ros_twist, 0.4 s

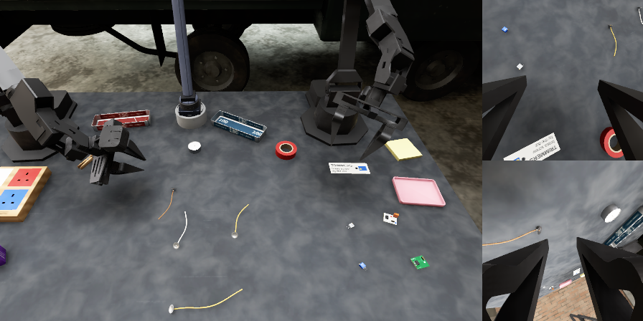R 278 -104 89, -23 63 -74, -91 12 39, 26. L 346 376 176, 41 -41 -82, -52 -84 16, 66. Camera 774 111 614, -68 5 -73, 7 100 0

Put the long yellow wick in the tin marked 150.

right_twist: {linear: {x: 0.225, y: 0.059, z: 0.006}, angular: {x: 0.11, y: -0.29, z: -0.19}}
right_gripper: {position: 0.026}
left_twist: {linear: {x: 0.000, y: 0.000, z: 0.000}, angular: {x: 0.00, y: 0.00, z: 0.00}}
left_gripper: {position: 0.066}
